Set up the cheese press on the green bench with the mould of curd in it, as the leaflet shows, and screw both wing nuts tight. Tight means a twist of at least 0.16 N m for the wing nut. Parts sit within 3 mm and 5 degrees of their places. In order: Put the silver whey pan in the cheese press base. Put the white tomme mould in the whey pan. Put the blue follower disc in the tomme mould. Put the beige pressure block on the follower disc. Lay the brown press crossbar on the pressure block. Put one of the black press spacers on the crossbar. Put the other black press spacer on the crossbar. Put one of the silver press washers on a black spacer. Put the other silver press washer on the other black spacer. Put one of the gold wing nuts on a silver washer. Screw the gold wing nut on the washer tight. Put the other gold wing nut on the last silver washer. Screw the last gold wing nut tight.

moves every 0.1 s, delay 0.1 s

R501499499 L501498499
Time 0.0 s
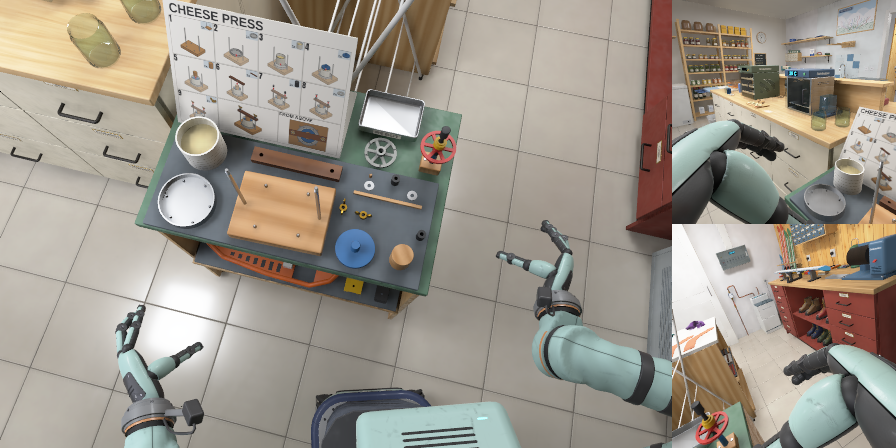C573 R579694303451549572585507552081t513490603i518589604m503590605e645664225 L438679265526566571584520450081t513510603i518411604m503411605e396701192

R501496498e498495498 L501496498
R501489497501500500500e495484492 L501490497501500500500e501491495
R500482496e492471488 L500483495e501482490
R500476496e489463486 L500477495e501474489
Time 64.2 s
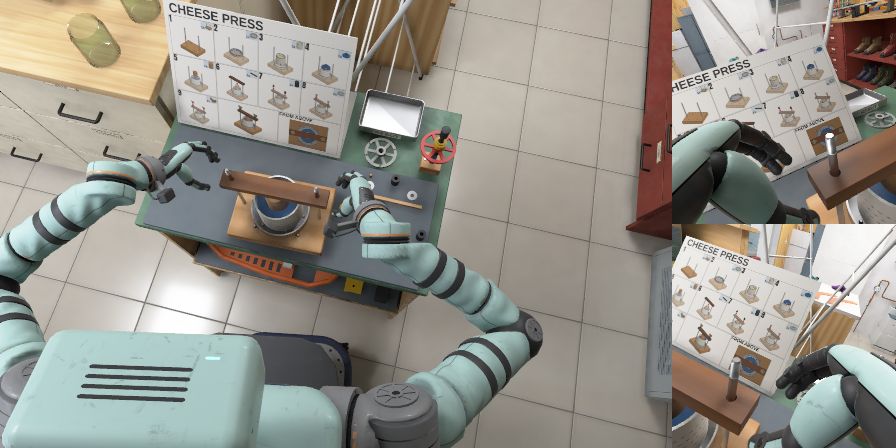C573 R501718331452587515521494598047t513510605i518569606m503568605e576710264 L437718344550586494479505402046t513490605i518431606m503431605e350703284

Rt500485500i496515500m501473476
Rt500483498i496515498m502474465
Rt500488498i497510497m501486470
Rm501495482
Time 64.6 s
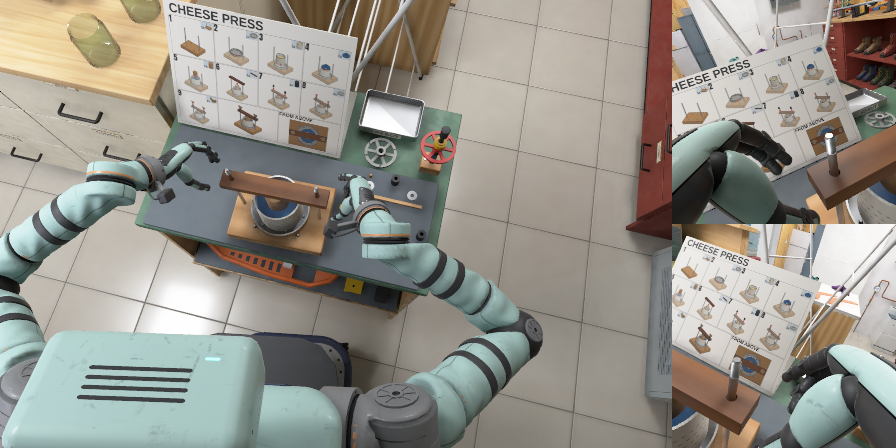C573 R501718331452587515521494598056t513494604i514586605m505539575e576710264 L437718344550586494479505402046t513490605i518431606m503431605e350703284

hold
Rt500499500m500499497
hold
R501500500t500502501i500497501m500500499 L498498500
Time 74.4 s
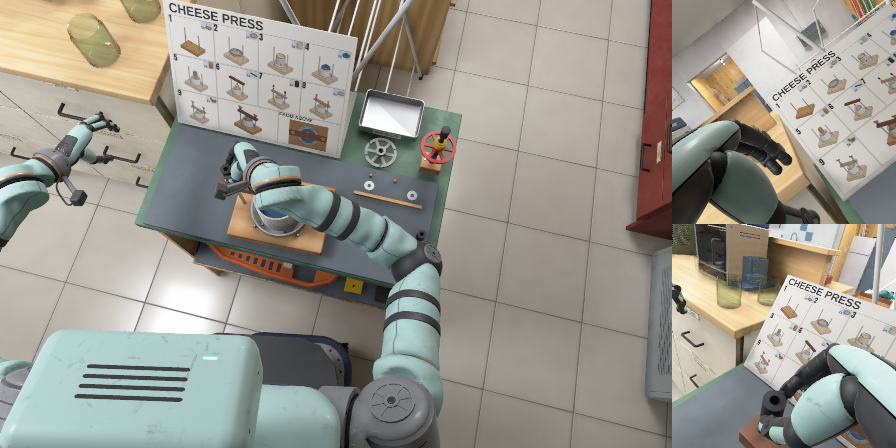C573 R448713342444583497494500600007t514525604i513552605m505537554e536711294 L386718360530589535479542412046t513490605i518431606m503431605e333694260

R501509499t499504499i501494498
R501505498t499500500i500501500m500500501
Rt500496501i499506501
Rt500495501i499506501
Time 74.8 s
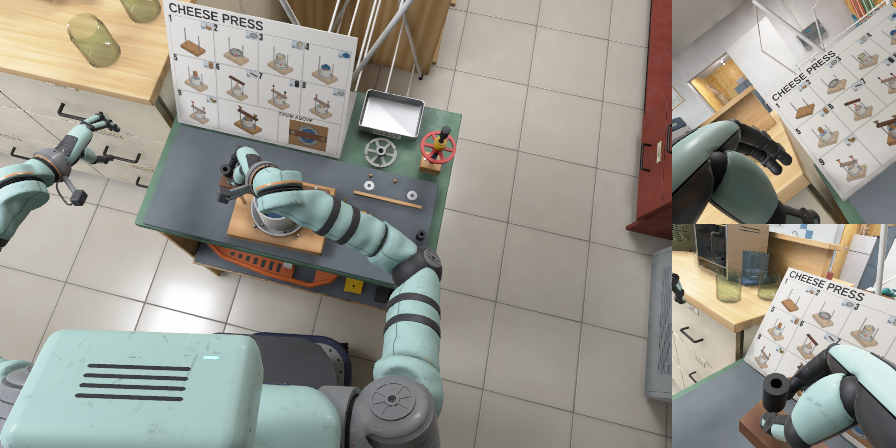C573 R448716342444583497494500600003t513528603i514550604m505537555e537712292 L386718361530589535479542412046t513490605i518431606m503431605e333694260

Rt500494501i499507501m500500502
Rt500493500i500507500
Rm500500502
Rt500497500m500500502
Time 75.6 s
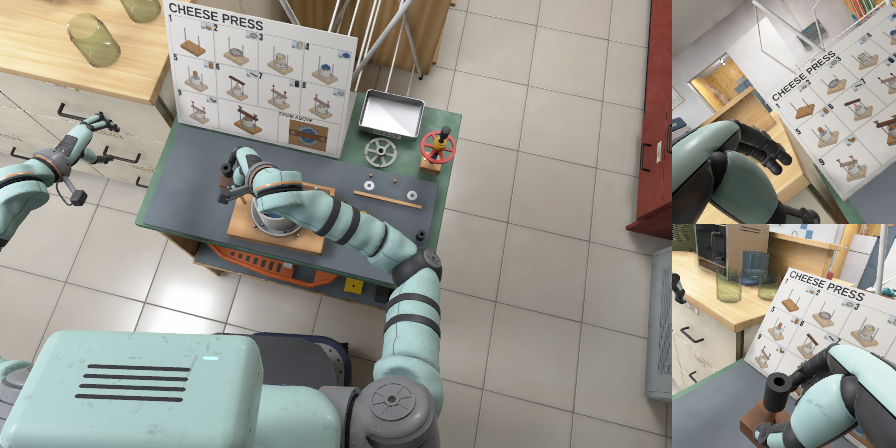C573 R449713342444583497494500600017t513519604i513560605m505537561e536711294 L386718360530589535479542412046t513490605i518431606m503431605e333694260

R500478499
R505482498500501500500t500499500
R513487496500503500500
R526489494500505500500
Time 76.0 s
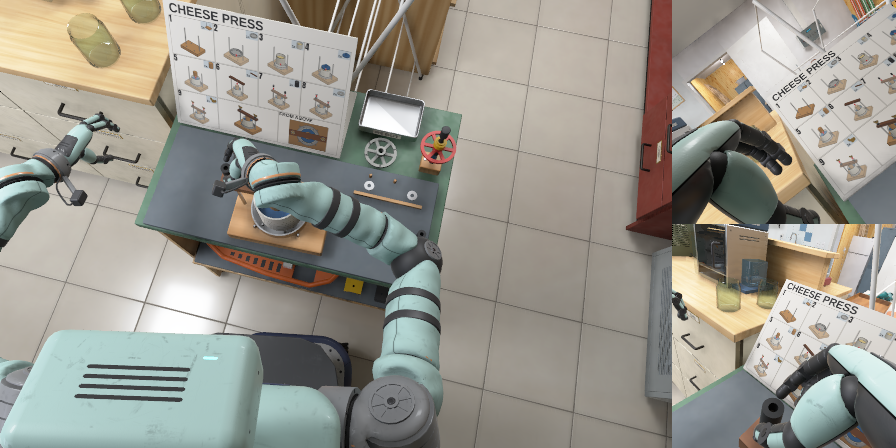C573 R450706342444583498495500600017t513518604i513560605m505537563e537707296 L386718360530589535479542412046t513490605i518431606m503431605e333694260

R539488491500507500500
R548489490499509499500
R551491489499510499500
R552494489499510499500e537498481
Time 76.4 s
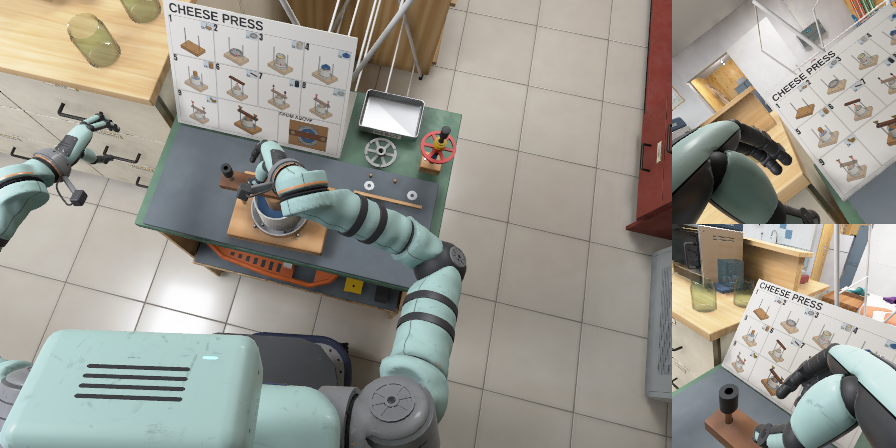C573 R467702338445583504507500600018t513518604i513560605m505537563e552705291 L386718360530589535479542412046t513490605i518431606m503431605e333694260

R553499489499509498500
R552505489499509498500 L501499499
R551511490500510499500
R550517491500510499500e530509461
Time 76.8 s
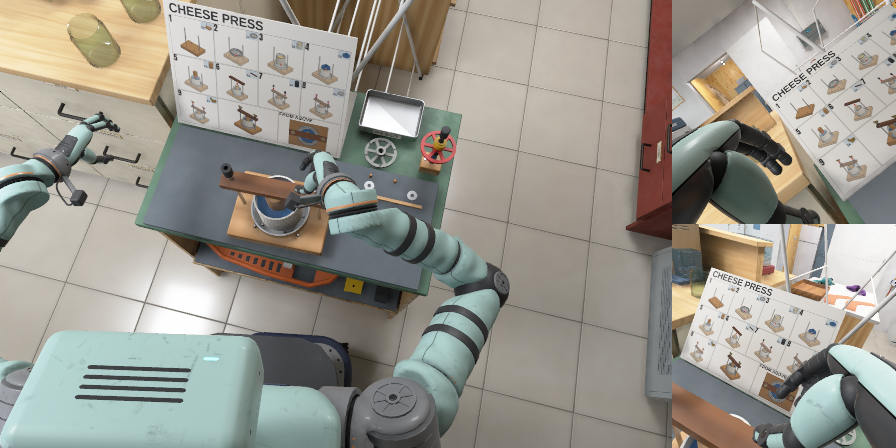C573 R490703334447584511522500598018t513518604i513560605m505537563e569706278 L386718360530589535479542412046t513490605i518431606m503431605e333695260

R548521493499510499500e526511459
R546525494499510499500e522511457
R546527494499510498500e518510456
R545527494500510498500
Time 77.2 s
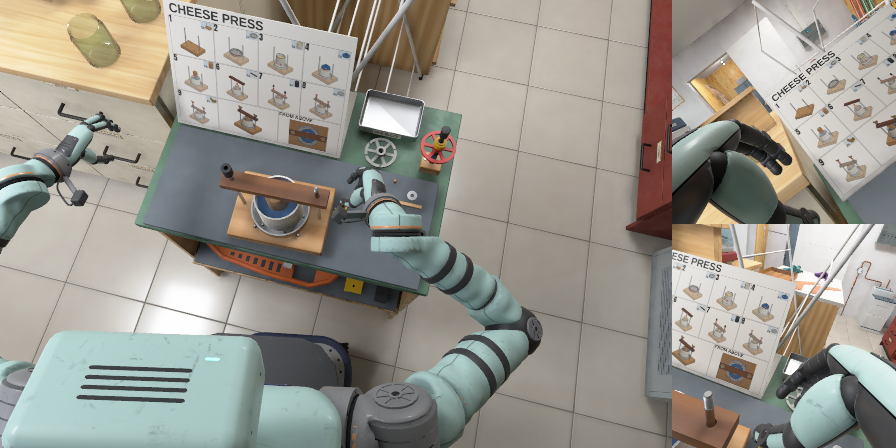C573 R513715331450585519538501593018t513518604i513560605m505537563e579711258 L386718360530589535479542412046t513490605i518431606m503431605e333695260

R543529493500510499500
R542531490500510499500
R540532488499510498500
R538533486499511498500
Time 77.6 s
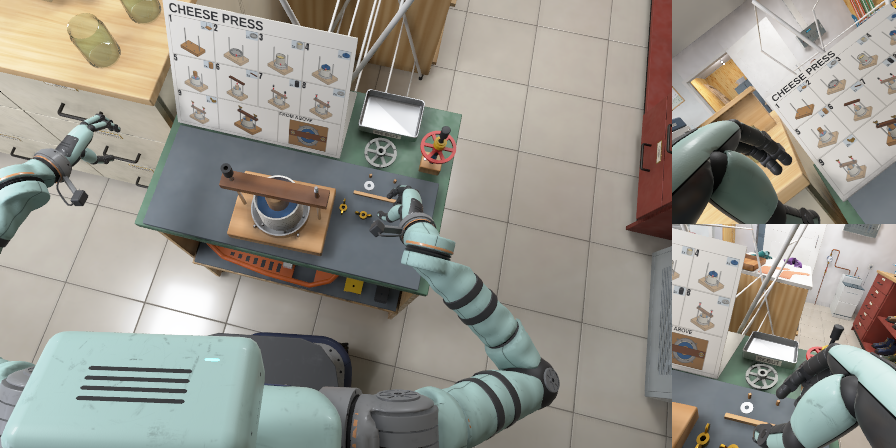C573 R530727328454585525549501587018t513518604i513560605m505537563e583713238 L386718360530589535478542412046t513490605i518431606m503431605e333695260

R536534484500511499500
R534533483500510499500
R531532482500509499500
R526528484500508499500
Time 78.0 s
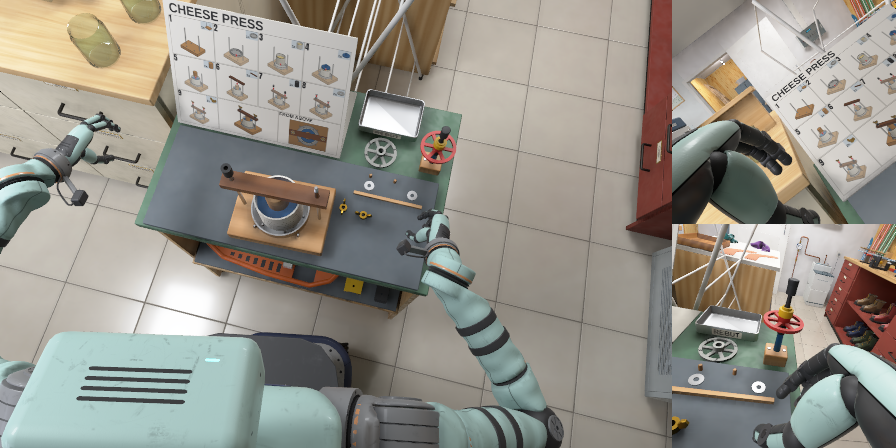C573 R547744320460586532563501577018t513518604i513560605m505537563e581716220 L386718360530589535478542412046t513490605i518431606m503431605e333695260

R519522488500506499500
R511515493500504499500
R504510499
R500506502
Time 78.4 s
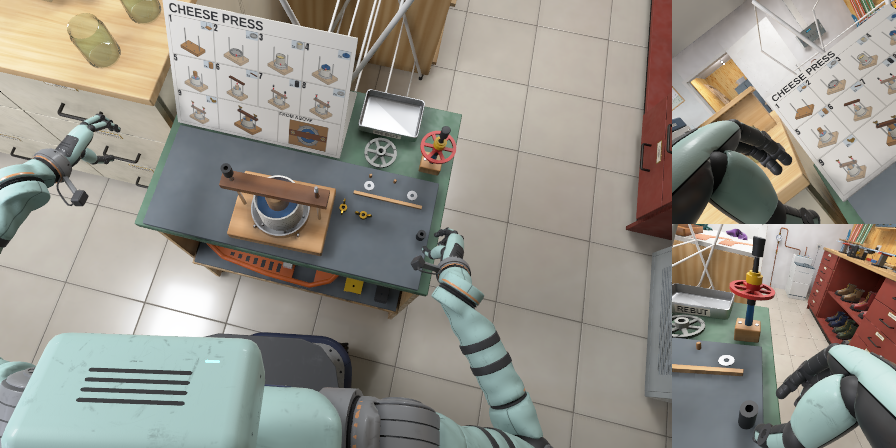C573 R553752317463586534568500573018t513518604i513560605m505537563e578718214 L386718360530589535479542412046t513490605i518431606m503431605e333695260

R499502501
hold
hold
hold
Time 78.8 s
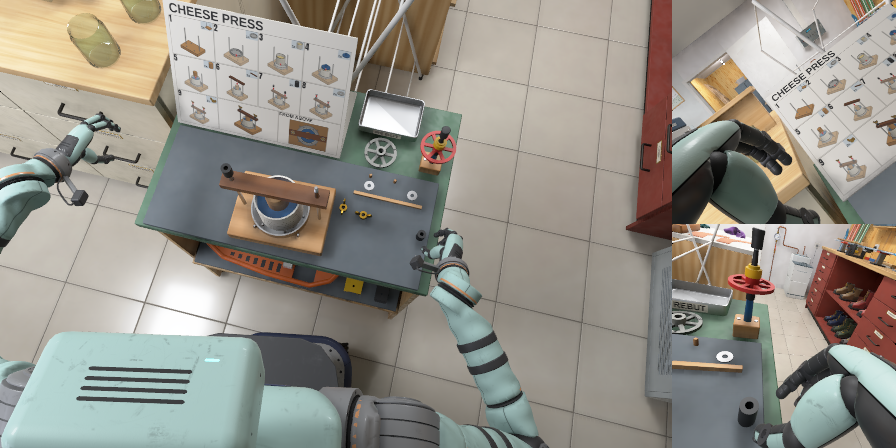C573 R552753317463587534568500573018t513518604i513560605m505537563e578719215 L386718360530589535479542412046t513490605i518431606m503431605e333695260

hold
hold
R499499500
hold
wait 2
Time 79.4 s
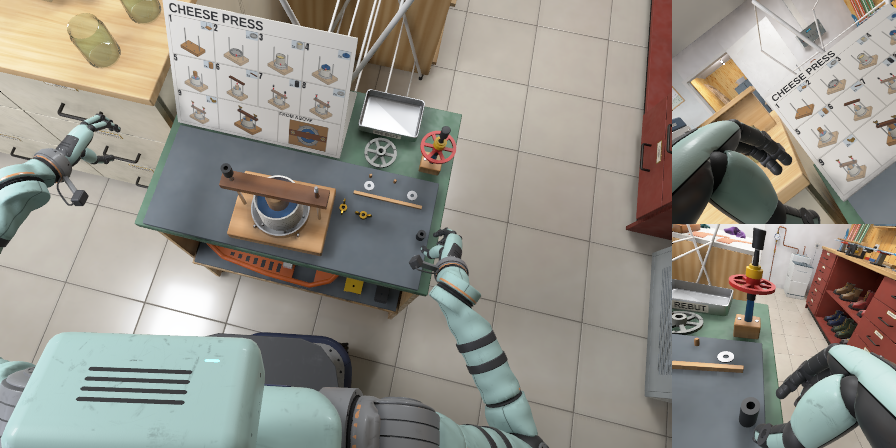C573 R552753318463587534568500573018t513518604i513560605m505537563e577719215 L386718360530589535479542412046t513490605i518431606m503431605e333695260

R498503504
R495507510
R494511513
R494513512t500503500i500498500
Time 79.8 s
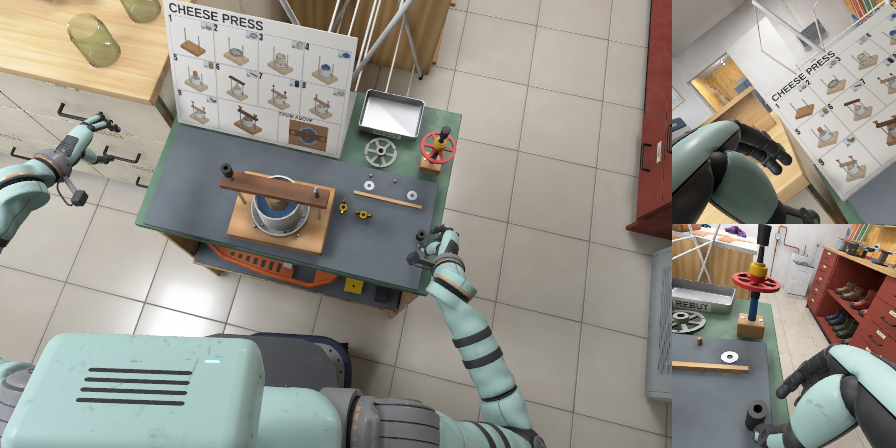C573 R550756321463587534568500573018t513518604i513560605m505537563e575722219 L386718360530589535479542412046t513490605i518431606m503431605e333695260

R496512507t500505500i500496500
R498510502
R500505500t500504500i500496500
Rt500504500i500496500
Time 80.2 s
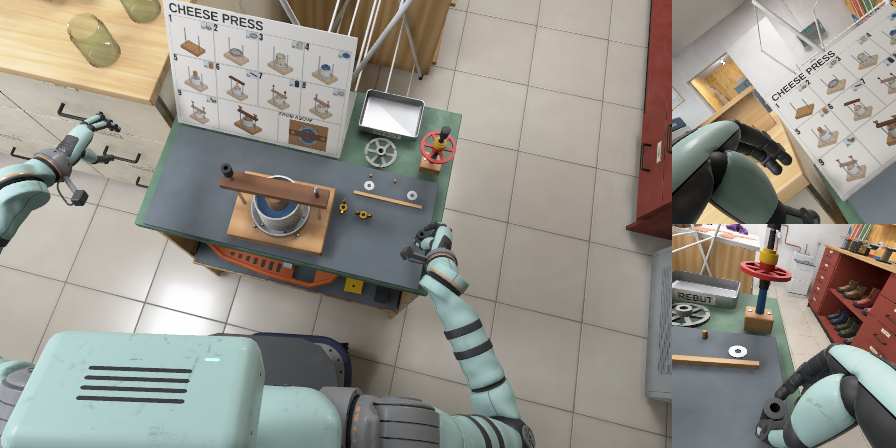C573 R549761324463587534568500573010t513523604i513556605m505537563e573725220 L386718360530589535479542412046t513490605i518431606m503431605e333695260

Ri500496500
Rt499504500i500496500
Rt500501500i500499500
Rt500505498i500495498m500500498
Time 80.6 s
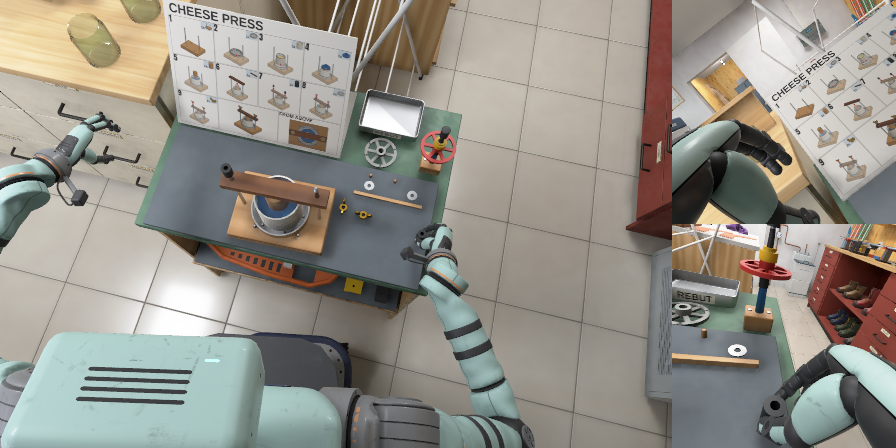C573 R549761324463587534568500573008t513525605i513554606m505537563e573725220 L386718360530589535479542412046t513490605i518431606m503431605e333695260

Rt501508498i501493498m500500497
Ri501493498
R500497499i501493498m500500497
R500491499t500507498
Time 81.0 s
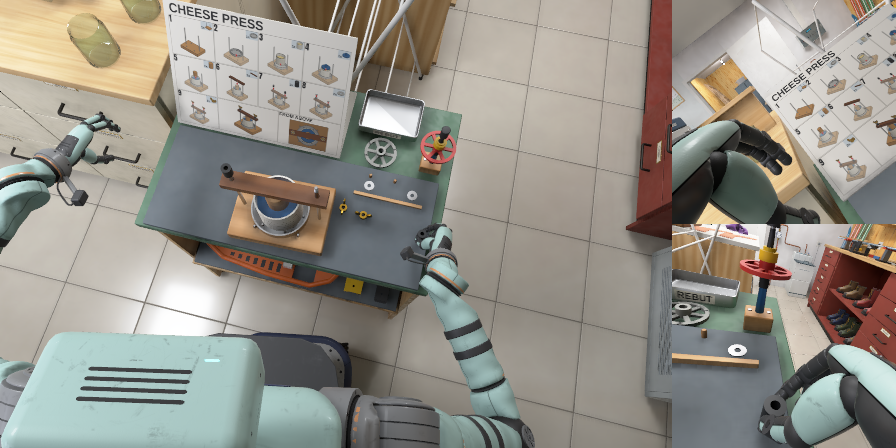C573 R549761324463587534568500573007t513526604i513553605m506537559e573725221 L386718360530589535479542412046t513490605i518431606m503431605e333695260

R500483499m500500497
R498474500500495500500
R495467501500489500500t500506498i501494498m500500497
R488462502500485500500e525471514
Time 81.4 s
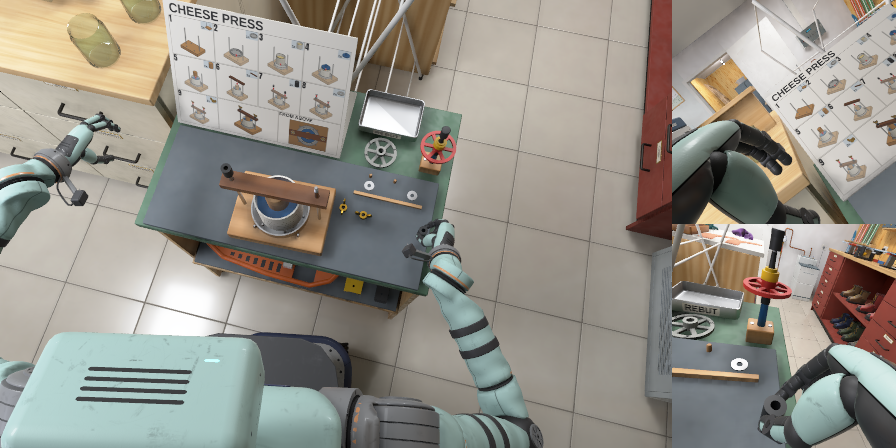C573 R548751324461587531562500578007t513526604i513553605m506537556e578720223 L386718360530589535479542412046t513490605i518431606m503431605e333695260

R481460503500483500500m500500498
R475461504500482500500
R470463504500482501500
R466466505500482501500
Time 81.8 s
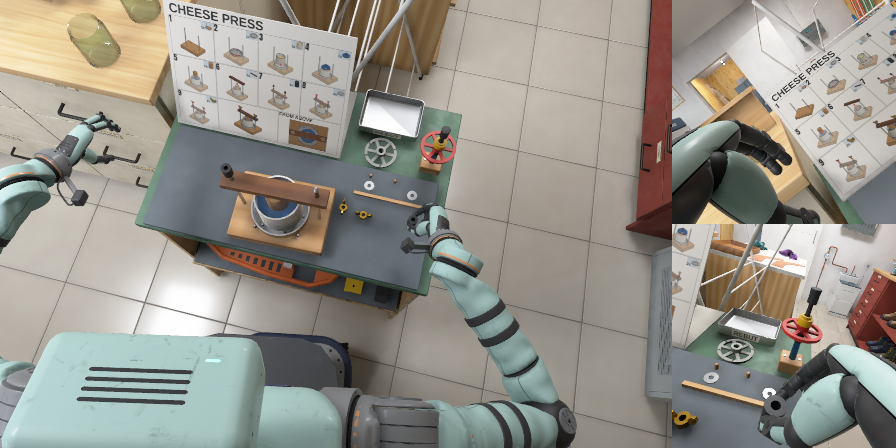C573 R537734326454587520540500592007t513526604i513553605m506537554e586708232 L386718360530589535479542412046t513490605i518431606m503431605e333695260

R464469505500482501500
R464469505500481500500
R465468506500481500500
R467465506500482501500
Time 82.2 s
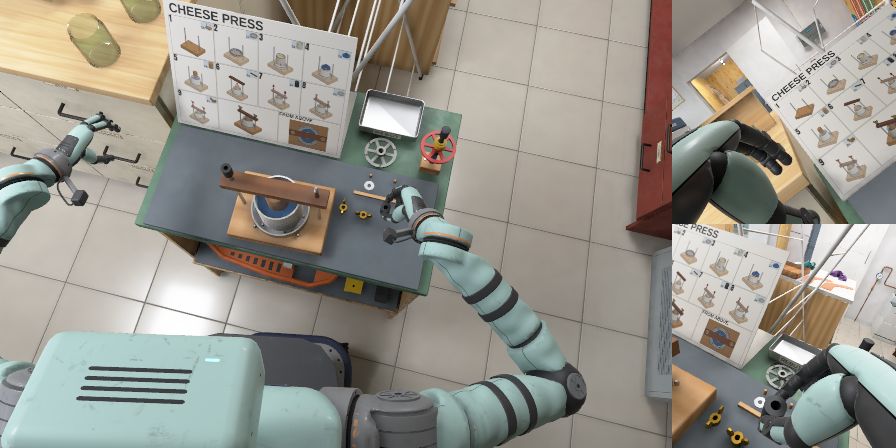C573 R521721328451587507513500599007t513526604i513553605m506537554e588701247 L386718360530589535479542412046t513490605i518431606m503431605e333695260

R467464505500482501500
R466466505500482501500e489490539
R464469506500482501500e484494541
R462475506500482501500e480495540
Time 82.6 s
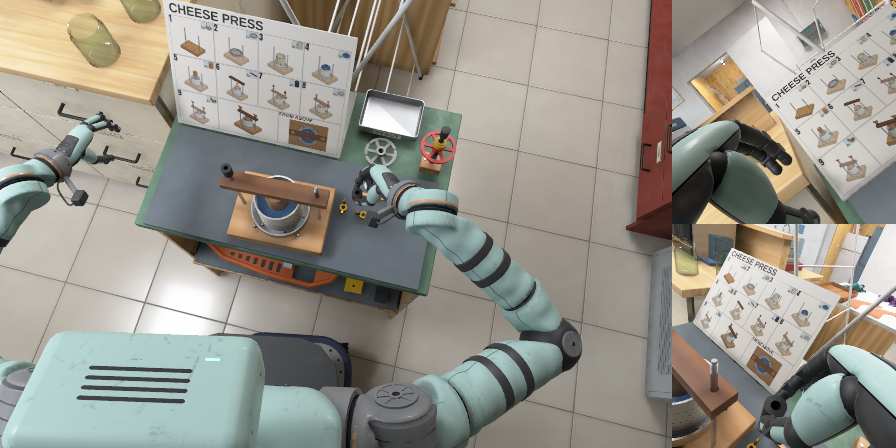C573 R506707331451587493486500599007t513526604i513553605m506537554e584696265 L386718360530589535479542412046t513490605i518431606m503431605e333695260

R462481505500483500500e477497537
R468487504500487500500
R476492502500491501500
R487499501500495501500
